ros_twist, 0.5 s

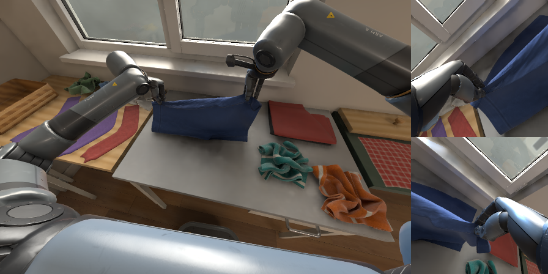R 567 -81 999, -1 1 -100, 99 -11 -1, 0, tips 16 40 123, 24 56 125, 6 55 125, -13 48 121. L 608 288 906, -1 0 -100, -99 11 1, 1, tips 17 -40 124, 24 -56 126, 6 -58 125, -13 -49 121. Base. Head 8 52. Camera 126 11 1299, 61 9 -79, 14 -99 0

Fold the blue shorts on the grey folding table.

right_twist: {linear: {x: 0.000, y: 0.000, z: 0.000}, angular: {x: 0.00, y: 0.00, z: 0.00}}
right_gripper: {position: 0.000}
right_thumb: {thumb_x: 0.000, thumb_y: 0.000, thumb_z: 0.000}
right_index: {index_x: 0.000, index_y: 0.000, index_z: 0.000}
right_middle: {middle_x: 0.000, middle_y: 0.000, middle_z: 0.000}
right_ring: {ring_x: 0.000, ring_y: 0.000, ring_z: 0.000}
left_twist: {linear: {x: 0.000, y: 0.000, z: 0.000}, angular: {x: 0.00, y: 0.00, z: 0.00}}
left_gripper: {position: 0.000}
left_thumb: {thumb_x: 0.000, thumb_y: 0.000, thumb_z: 0.000}
left_index: {index_x: 0.000, index_y: 0.000, index_z: 0.000}
left_middle: {middle_x: 0.000, middle_y: 0.000, middle_z: 0.000}
left_ring: {ring_x: 0.000, ring_y: 0.000, ring_z: 0.000}
cmd_vel: {linear: {x: 0.000, y: 0.000}, angular: {z: 0.005}}
head: {pan: 0.00, tilt: 0.00}
